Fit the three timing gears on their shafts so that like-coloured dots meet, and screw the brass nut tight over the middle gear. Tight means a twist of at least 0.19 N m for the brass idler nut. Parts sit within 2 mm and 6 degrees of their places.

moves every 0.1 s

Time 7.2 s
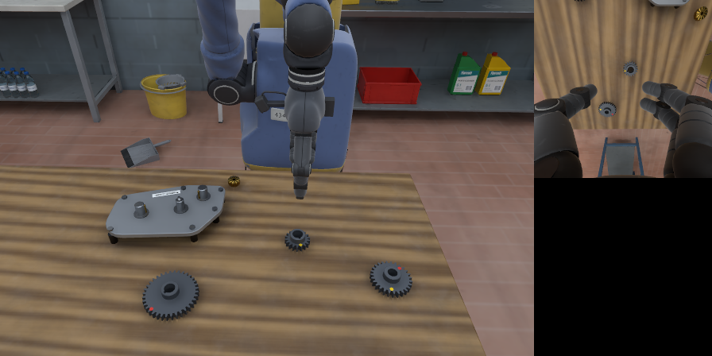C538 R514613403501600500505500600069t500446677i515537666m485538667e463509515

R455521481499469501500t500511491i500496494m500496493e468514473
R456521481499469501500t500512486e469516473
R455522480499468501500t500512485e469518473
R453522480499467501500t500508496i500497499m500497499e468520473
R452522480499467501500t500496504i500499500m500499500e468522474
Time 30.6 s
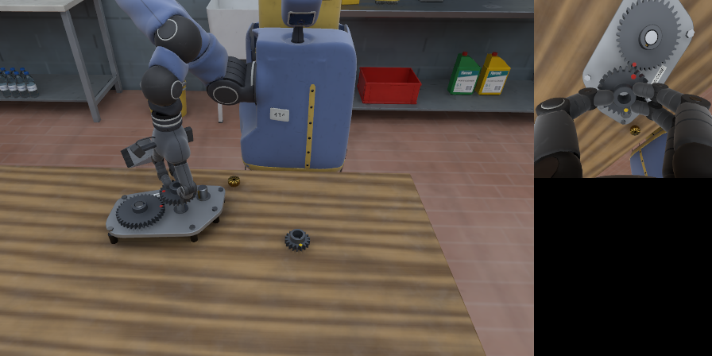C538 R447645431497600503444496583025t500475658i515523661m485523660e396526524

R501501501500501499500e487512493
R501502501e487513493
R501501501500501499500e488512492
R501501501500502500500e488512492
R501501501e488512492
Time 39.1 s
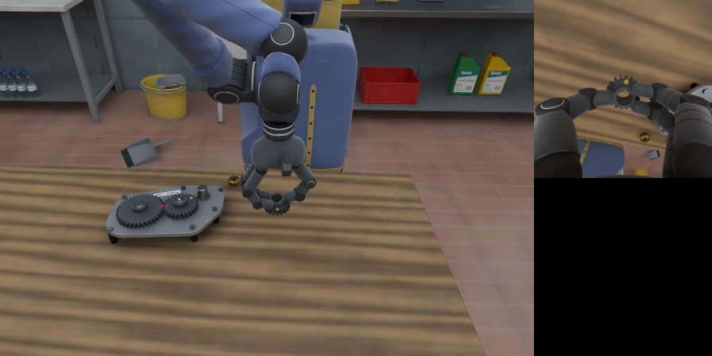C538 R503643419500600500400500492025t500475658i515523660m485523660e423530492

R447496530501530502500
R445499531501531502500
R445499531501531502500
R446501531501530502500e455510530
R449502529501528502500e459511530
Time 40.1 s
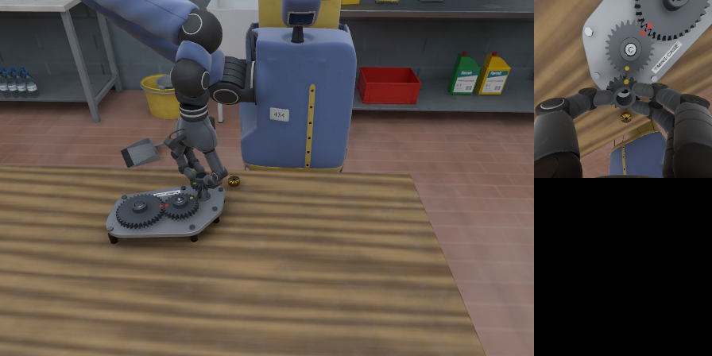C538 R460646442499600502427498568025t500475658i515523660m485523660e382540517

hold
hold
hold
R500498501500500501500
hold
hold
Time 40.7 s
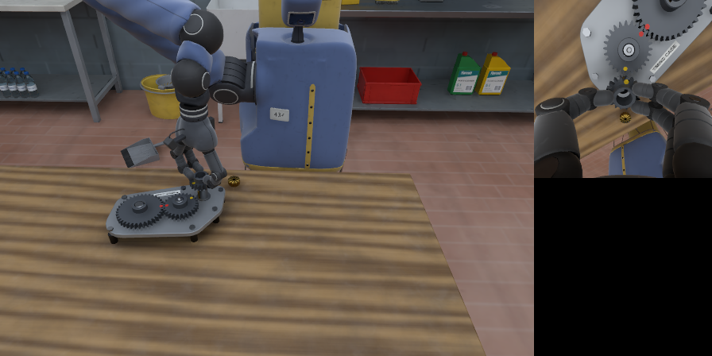C538 R459646442497600502427497568025t500475658i515523660m485523660e383539517

hold
R501499501
R501501501500498501500
R501502501499497502500
R502502501
R501503501499499501500
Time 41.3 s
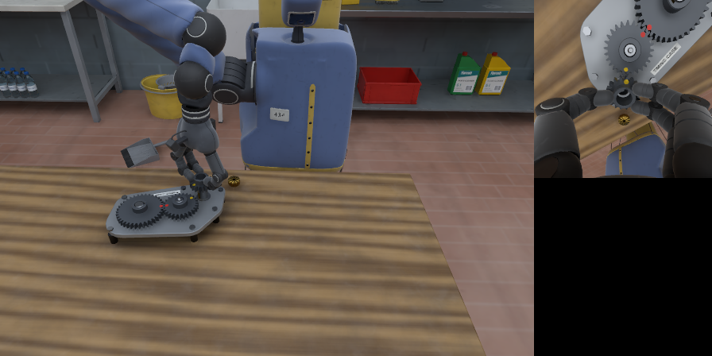C538 R460647442496600502425496566025t500475658i515523660m485523660e384539516

R501504501499499501500
R501504501
R501503501t500515494i500484491m500484491
R501503501
R501503501
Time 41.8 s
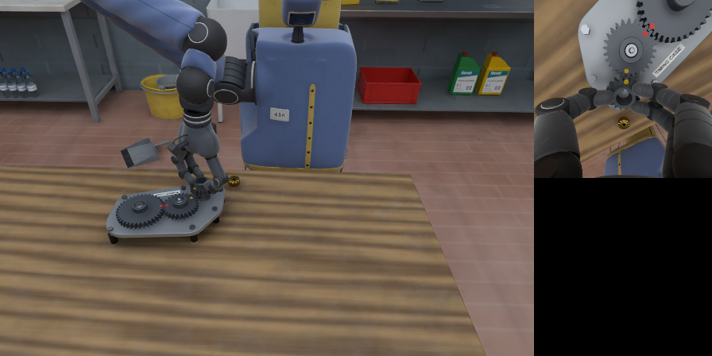C538 R459650442495600501424496565025t500475658i515522660m485523660e383540515

R501504501
R501504501
R501504501
R501504501
R501504501
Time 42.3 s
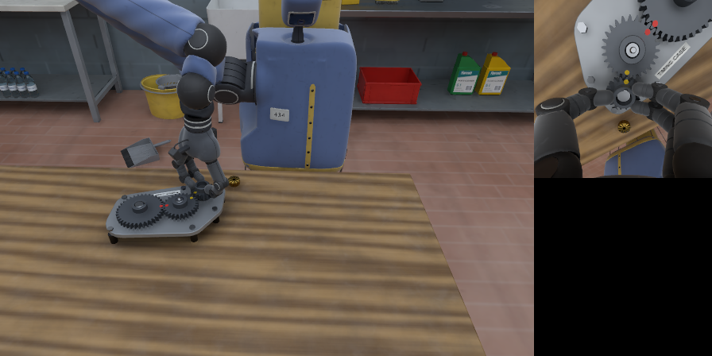C538 R459654442495600501424496565025t500475658i515522660m485523660e383541513

R501503501
R501503501
R501504501
R501503501
R501498501
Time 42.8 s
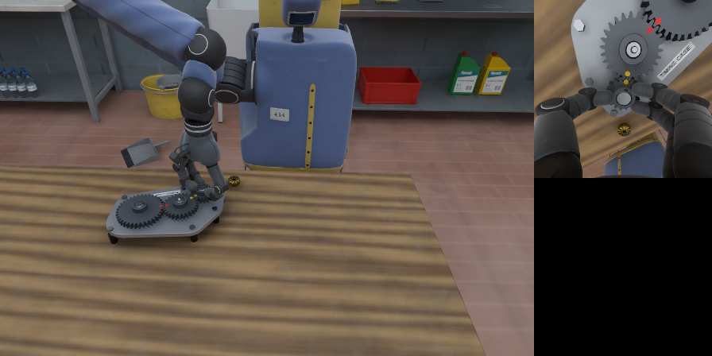C538 R459656442495600501424496565025t500475658i515522660m485523660e382543512

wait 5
R502498501t500513495i500487492m500487493
Rt500505498i500494497m500494497
R501497501t500499500i500501500m500501500
Rt500498500i500502500m500502500
R501497501t500497500i500503500m500503500
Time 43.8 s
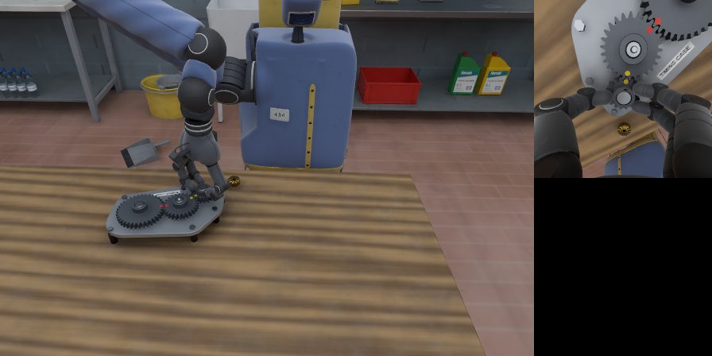C538 R459655442495600501424496565029t500473659i515524660m485525660e382542512

R501495501t500496500i500504500m500504500
R501487501t500491501i500509500m500508500
R502480502500499500500t500494500
R507476509500497500500t500497500
R514478519500493499500
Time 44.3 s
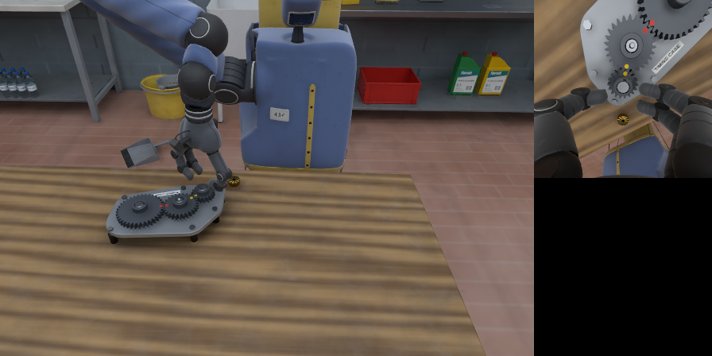C538 R461647445495600500422496563045t500465659i515533661m485533660e383540516

R524490534500487498500e496495515
R531504545500482497500e494499512
R531517546500482498500e493505504
R527523539501485498500e493509496
R518522525501490498500e493510493
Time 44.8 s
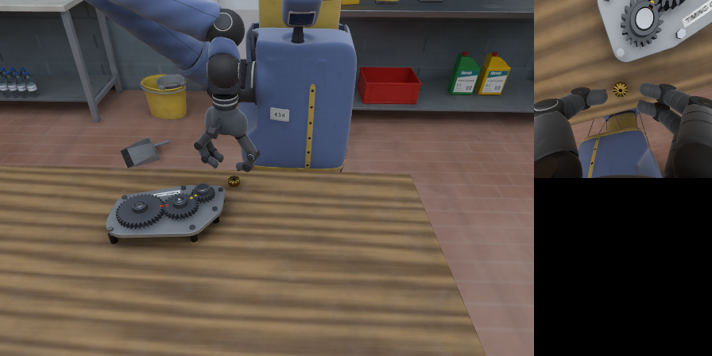C538 R475653465498600499408499538045t500465659i515533661m485533660e382539520

R510517513501494498500e493509493
R505511506e493508494
R502505502e495506497
R501501501e495504500
hold
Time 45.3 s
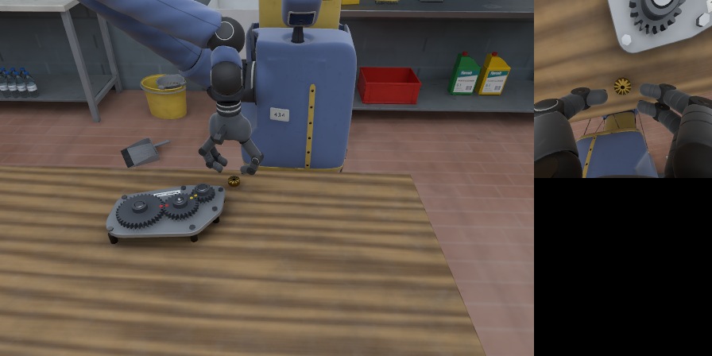C538 R476657467500600500406500535045t500465659i515533661m485533660e381541517

hold
hold
hold
R501504501t500499501i500499500m500499500
R502509501500499500500t500503499i500495498m500496498
R502514501t500502500i500497500m500497500
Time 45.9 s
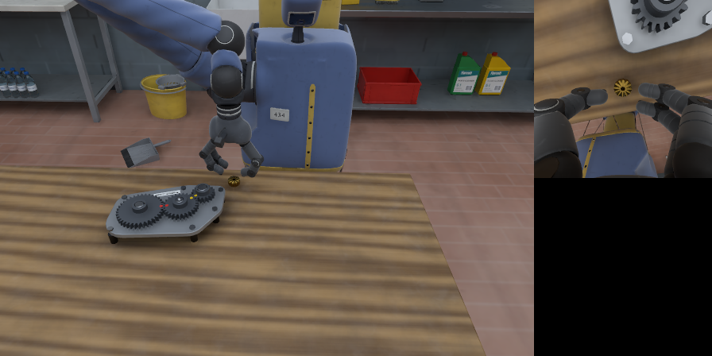C538 R477660467500600500406500534042t500466659i515531660m485531659e381542516

R502516501500499500500t500503499i500496499m500497499
R501516501t500501500i500500501m500500501
R501513501i500501500e500505492
R501509500500500500500e500503495
R501506501
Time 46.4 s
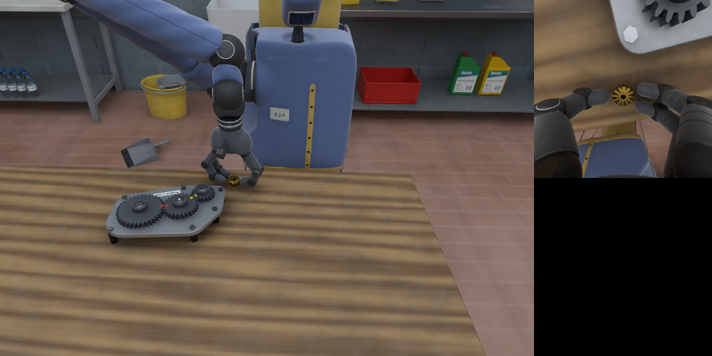C538 R477668467500600500406500534040t500468659i515530660m485531660e382544511

R501503501
hold
hold
Rt500505500i500496500m500496500
Rt500512500i500488500m500488500
Rt500512500i500488500m500488500
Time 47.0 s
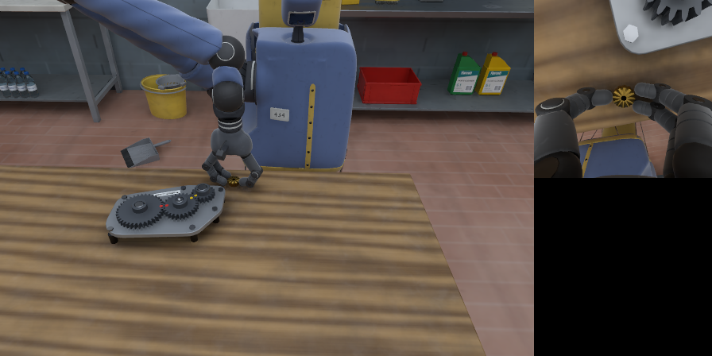C538 R477669467500600500406500534026t500475659i515524660m485524661e381545510

Rt500502500i500489500m500489500
Rt500498498i500500498m500499498
Rt500504495i500497496m500497496
Rt500509494i500496496m500496496
Rt500508496
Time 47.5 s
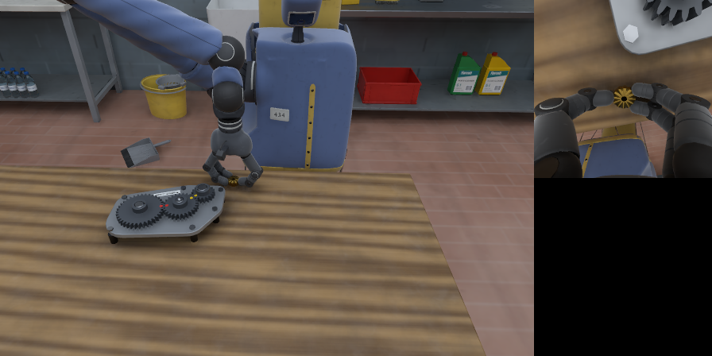C538 R477669467500600500406500534024t500475656i515522659m485522659e381545510

Rt500510497i500492498m500492497
hold
Rm500491497
R501498501
R501493501
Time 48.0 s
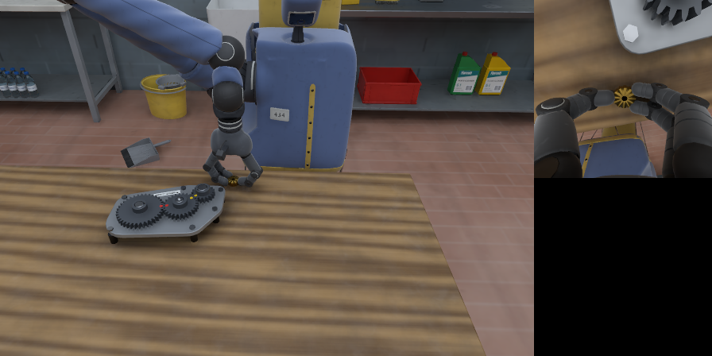C538 R477668467500600500406500534023t500476657i515522660m485521660e381545510

R501487501
R501479500
R500471499
R496467495500496501500e498491519
R491467489500491501500i500491496e496497514
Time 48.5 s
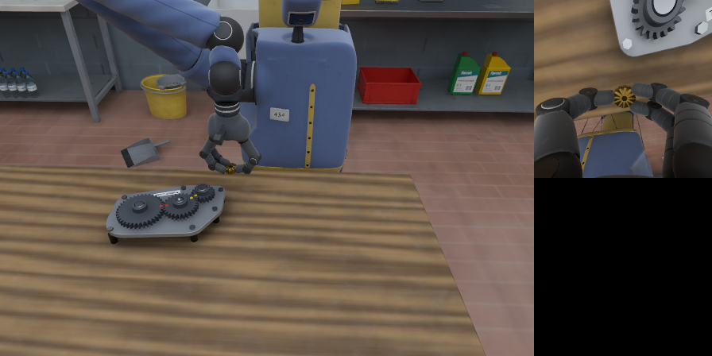C538 R475655466500600500405500530023t500476657i515522660m485521660e381541517

R483468478501485501500
R474470468501479501500
R468476461500474501500
R466484458500472502500e502497502
R465494457499471502500e504497497
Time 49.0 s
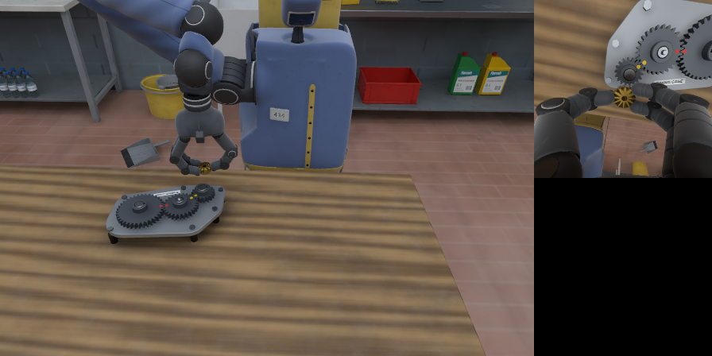C538 R460643446500600501401500487023t500476658i515521660m485521660e379541521

R467501459499472502500e503500493
R471505466499476502500
R478507473499481502500
R486505483498488502500
R494502492498494502500
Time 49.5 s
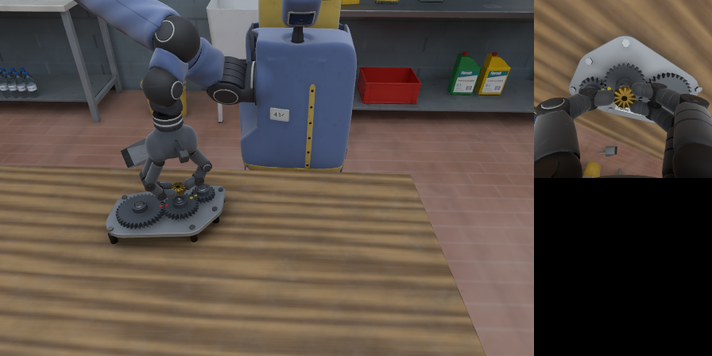C538 R448646432498600500411499455023t500476658i515521660m485521660e380542517

hold
R501499500
hold
hold
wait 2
R501500501
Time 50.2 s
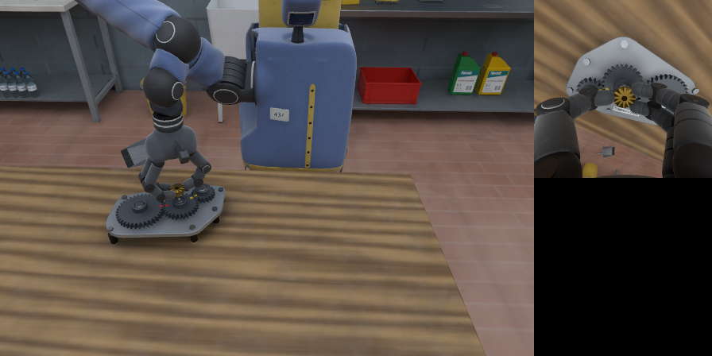C538 R447647431497600499412497453023t500476658i515521660m485521660e380542517

R501503501
R501504501499500499500
R502504501
R501503502
R502502501
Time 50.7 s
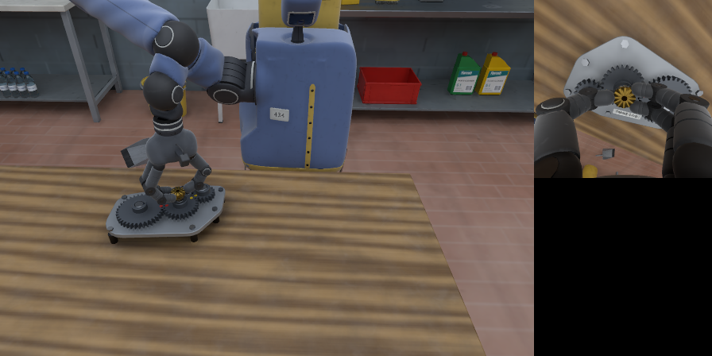C538 R447649431498600499412498453023t500476658i515521660m485521660e379543516

R502501501
R501501501
R501501501
R501501501
R501500500
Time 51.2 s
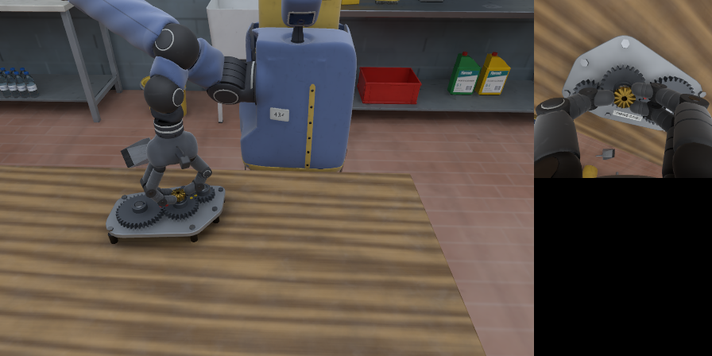C538 R447651431498600498412498453023t500476658i515521660m485521660e378544516

hold
hold
R501500500500512500500e500502498
R501500500500526500500
R501500500500537500500
R501500500500545500500e497507493
